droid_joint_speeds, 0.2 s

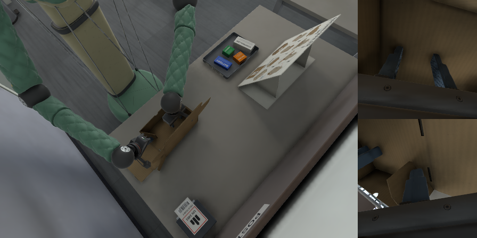R joints 2 24 -5 90 63 -90 8, 613 -300 29, -7 63 -77, -7 -78 -63, 0. L joints 38 9 -73 78 38 -84 59, 653 -145 15, 0 0 -100, -9 -100 0, 50. Torso joints 925. Base. Camera 941 -374 929, -29 25 -93, 80 59 -9

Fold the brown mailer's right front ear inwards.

[-0.22, 0.02, 0.27, 0.12, 0.02, 0.34, -0.17, 1.00, 0.00, 0.00, 0.00, 0.00, 0.00, 0.00, 0.00, 0.54, -0.002, 0.000, 0.000, 0.00]
